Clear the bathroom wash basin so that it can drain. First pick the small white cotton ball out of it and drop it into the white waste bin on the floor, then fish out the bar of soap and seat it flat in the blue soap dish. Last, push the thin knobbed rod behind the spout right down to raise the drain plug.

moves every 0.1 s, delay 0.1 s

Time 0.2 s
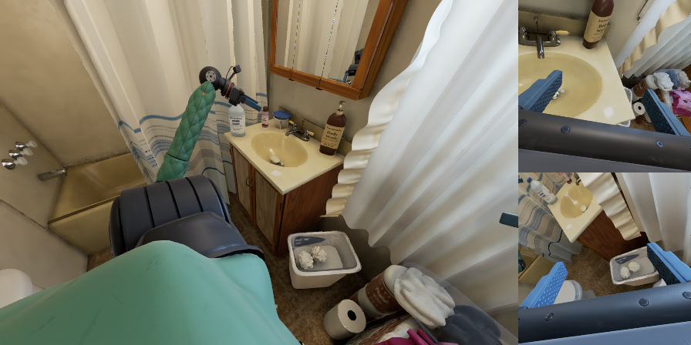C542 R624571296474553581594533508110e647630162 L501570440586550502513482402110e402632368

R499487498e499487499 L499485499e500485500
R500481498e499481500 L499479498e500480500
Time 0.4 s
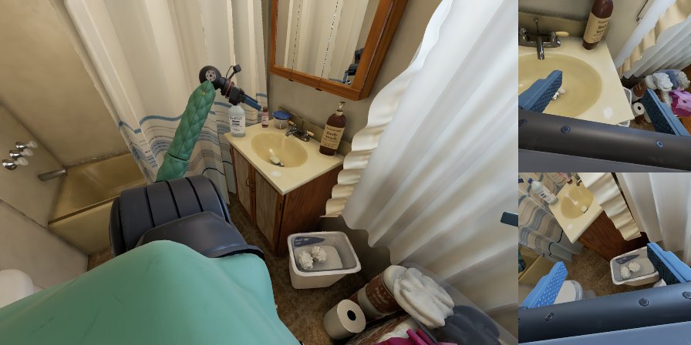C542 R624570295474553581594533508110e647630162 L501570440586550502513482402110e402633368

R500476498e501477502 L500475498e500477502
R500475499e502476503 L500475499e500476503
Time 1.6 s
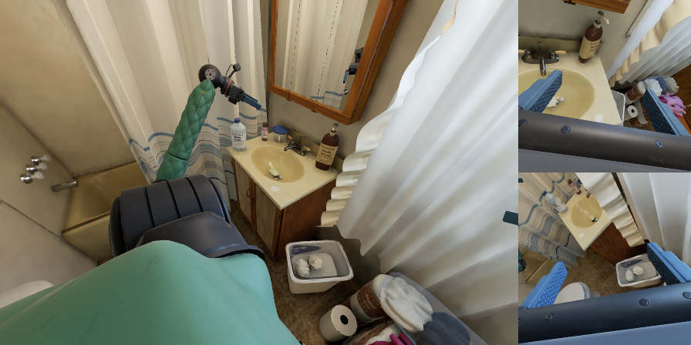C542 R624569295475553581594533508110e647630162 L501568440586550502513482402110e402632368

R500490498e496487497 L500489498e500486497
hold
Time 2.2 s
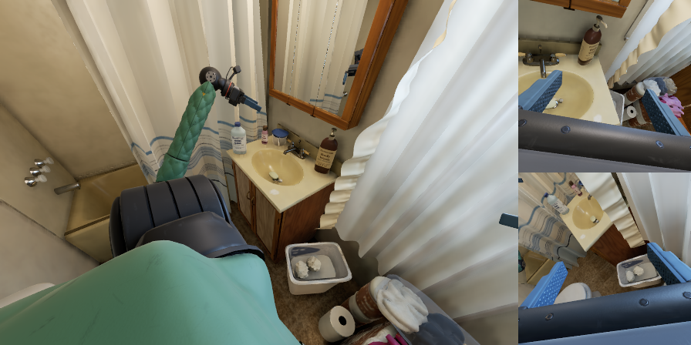C542 R624571295475553581594533508110e646630161 L501570440586550502513482402110e402632367

L500500499500500500497
L503507500501501502500
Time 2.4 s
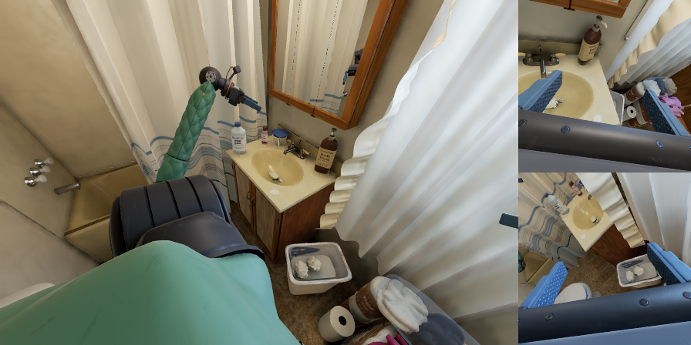C542 R624571295475553581594533508110e646630162 L501570440586550502513482402110e402632367

L506516503502503504491
L510527506502504506500
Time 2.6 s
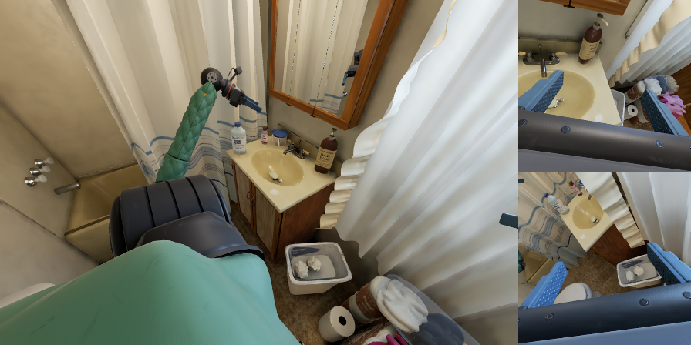C542 R624571295475553581594533508110e646630162 L502573441585552501512483402101e402632368

L513537508503506509491
L516545510504507511500
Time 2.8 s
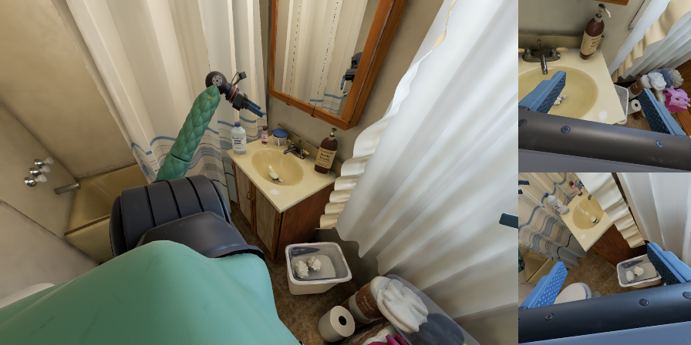C542 R624571295475553581594533508110e646630162 L504580443583556499509485402093e402631368

L518548512504507512492
L518549512504507512500
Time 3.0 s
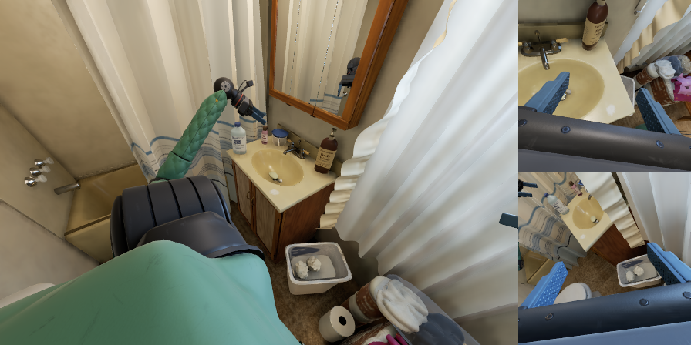C542 R624571295475553581594533508110e646630162 L509593446575566496503490401084e400628370

L517548511504507511492
L517549512504507512500
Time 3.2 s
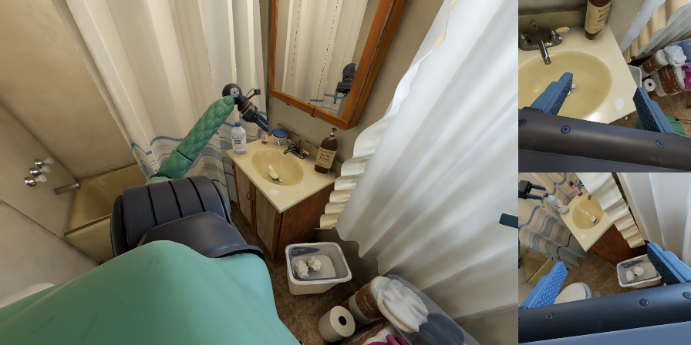C542 R624571295475553581594533508110e646630162 L512601448571570494500492400076e400626371

L516548512504507512492
L517548512504508512500
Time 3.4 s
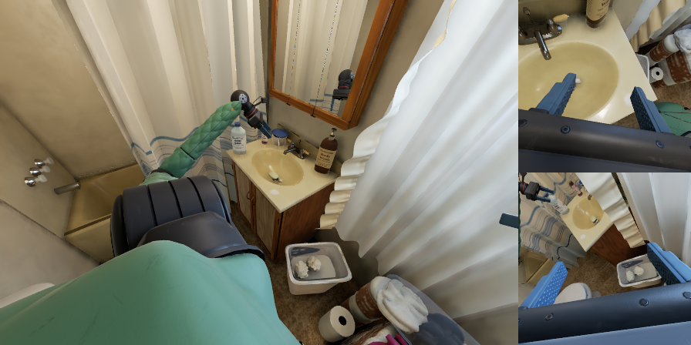C542 R624571295475553581594533508110e646630162 L516612451564577492495494400068e400623374

L517548513504507512492e510482520
L517548513505507512500
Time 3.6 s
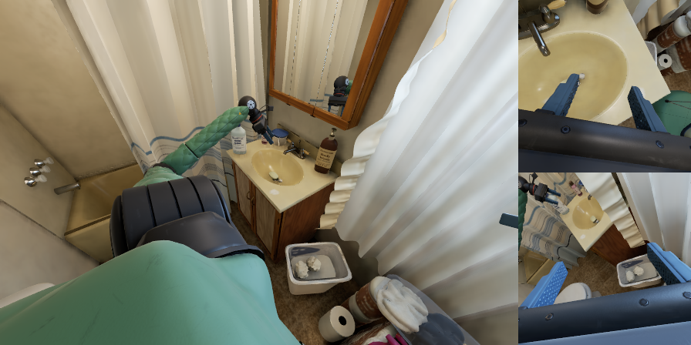C542 R624571295475553581594533508110e646630162 L521625455554584490488496401060e402616380

L517548513505507512492
L517547513504507511500
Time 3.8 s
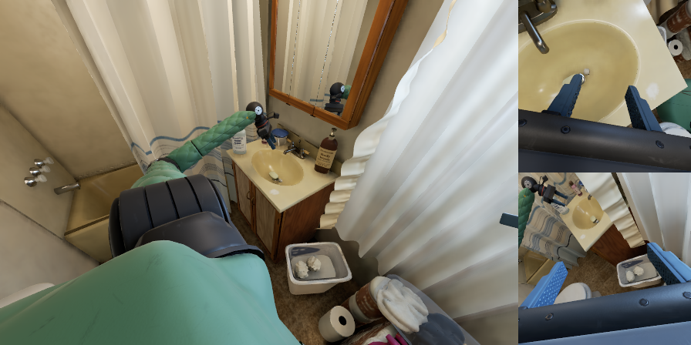C542 R624571295475553581594533508110e646630162 L525637458545589490482498402052e405612384

L517547513504507511491e526492520
L517547512504507511500e531502516
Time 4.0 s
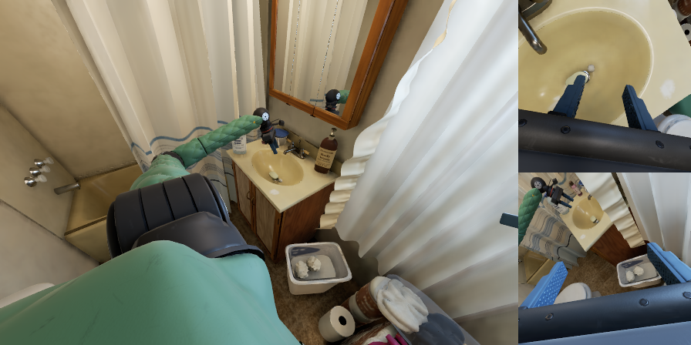C542 R624571295475553581594533508110e646630162 L527645460539591490478499402044e407610387

L516548511504507510494e533510512
L514548509504505508500e532517507
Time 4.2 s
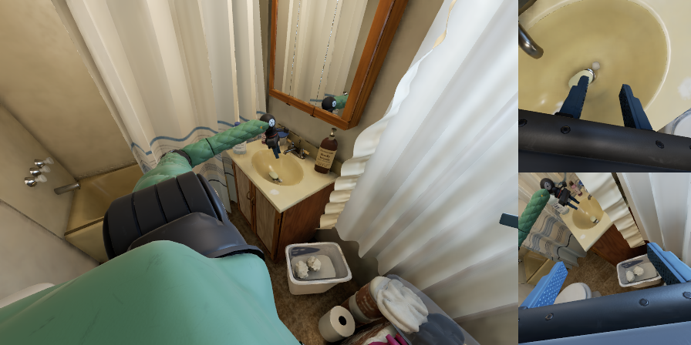C542 R624571295475553581594533508110e646630161 L531656463531595491473499404037e414610390

L512549506503504506495e529521502
L511550503502503504500e526523498
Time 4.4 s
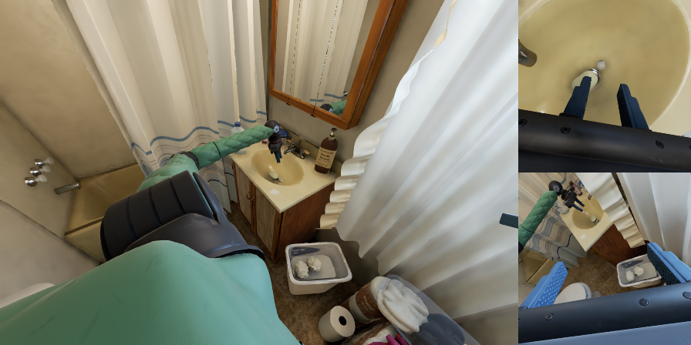C542 R624571295475553581594533508110e646630161 L534667465525596492469500405032e420613392

L509550501502501503497e523523496
R499500499 L506547499e518522494
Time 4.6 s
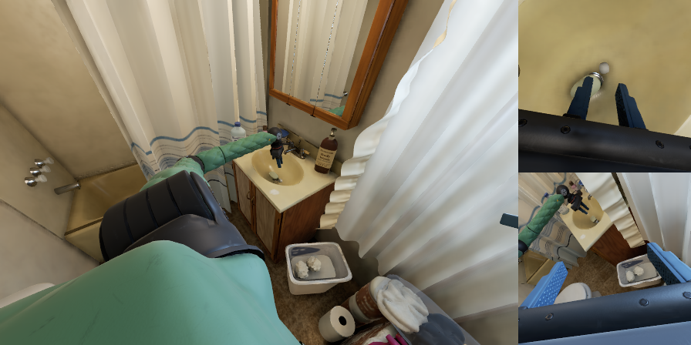C542 R624571295475553581594533508110e646630161 L536678466522597492467500406029e425618391

L505541498501500500500e515520493
L503530498
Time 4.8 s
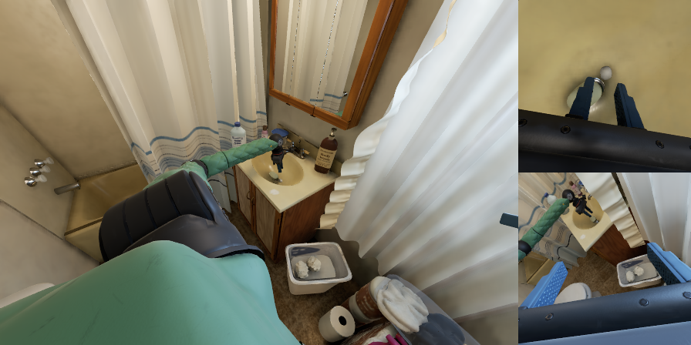C542 R624571295475553581594533508110e646630161 L537688466521597492467500406029e429623390

R500500498 L502519498
L500508498
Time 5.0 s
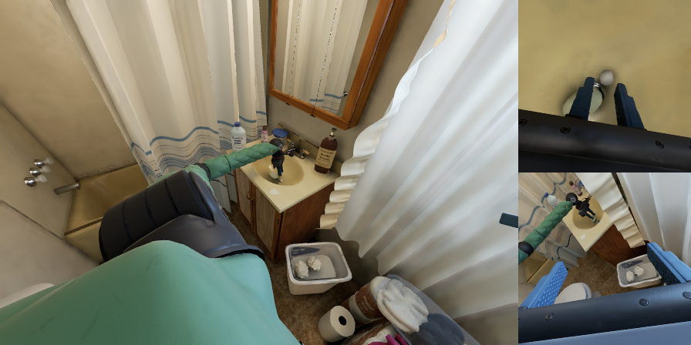C542 R624571295475553581594533508110e646630162 L538695466521597493467500406029e431626388

hold
L500499499
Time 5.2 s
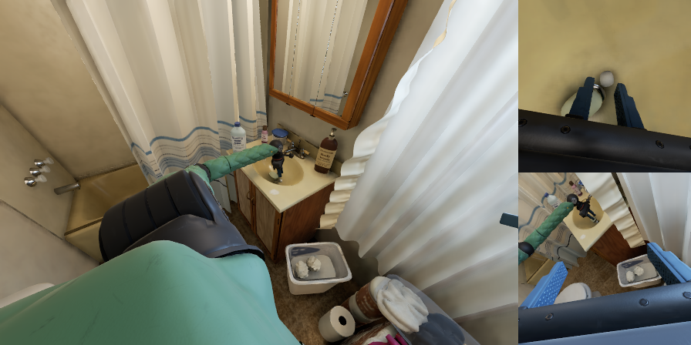C542 R624571295475553581594533508110e646630162 L538696466521597493467500406029e431627388

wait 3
L500499498
hold
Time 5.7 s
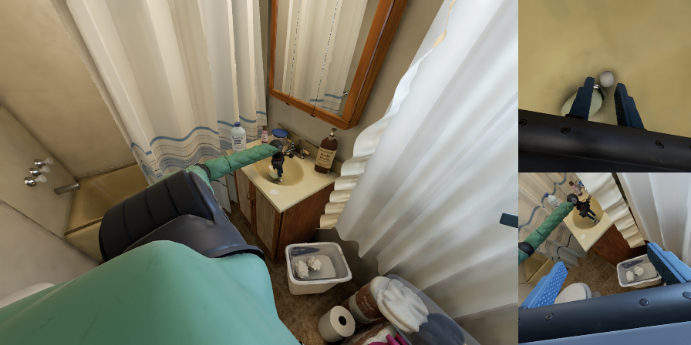C542 R624571295474553581594533508110e646630162 L538695466521597493467500406029e431627388

L499499498
hold
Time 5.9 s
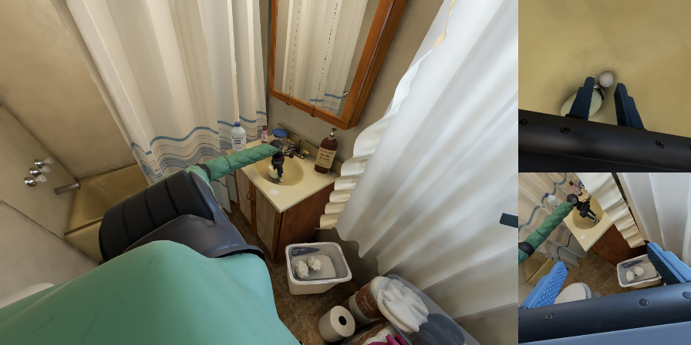C542 R624571295475553581594533508110e646630162 L538695466521597493467500406029e431627388

hold
L500500499500500500497
